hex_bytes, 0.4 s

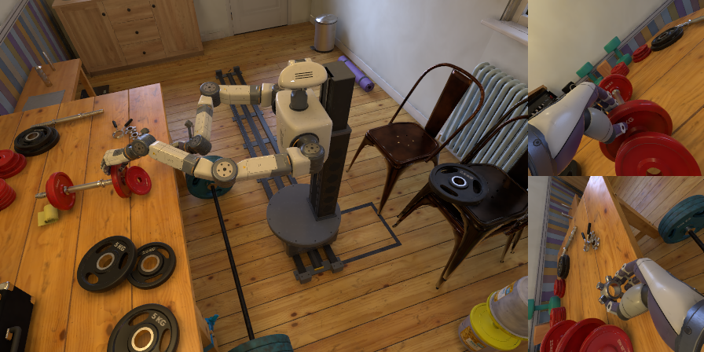R -526 940 1032, -97 10 -21, -12 57 81, 39, tips 15 26 124, 21 76 125, 4 83 125, -12 76 122, -28 78 109. L -667 884 870, -41 91 1, 91 41 2, 20, tips 18 -28 124, 20 -64 126, 4 -62 126, -13 -61 121, -28 -61 108. Base. Camera 1806, -4 74 67, 100 6 0

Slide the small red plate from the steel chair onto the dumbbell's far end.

800800800800800800BF08008008008008008008008008008008008008008008007FE7B57F2800800800F278008008008008008008008008007FC80D801800800800800800800
